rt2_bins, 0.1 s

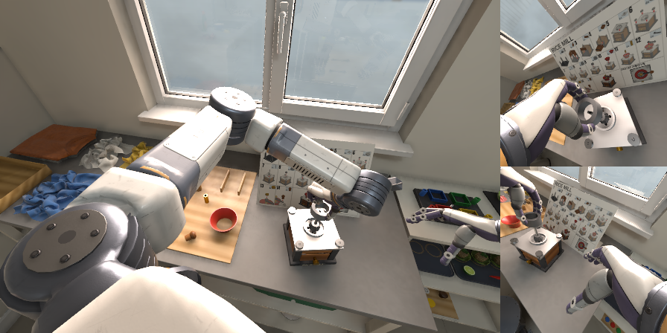R 633 -103 224, -34 26 -90, 61 79 0, 96, tips 15 -12 123, 21 106 124, 4 106 125, -13 107 122, -28 104 102. L 532 151 228, 0 1 -100, -51 -86 -1, 52, tips 13 -12 124, 25 -80 125, 7 -80 126, -10 -43 56, -22 -42 51. Base. Camera 111 54 754, 53 49 -69, 68 -74 0

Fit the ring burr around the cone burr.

0 128 128 128 128 128 128 0 128 128 128 128 128 128 128 128 128 128 128 128 128 128 128 128 128 117 128 128 128 156 128 128 128 128 128 128 128 128 128 128 128 128 128 128 128 128 128 128
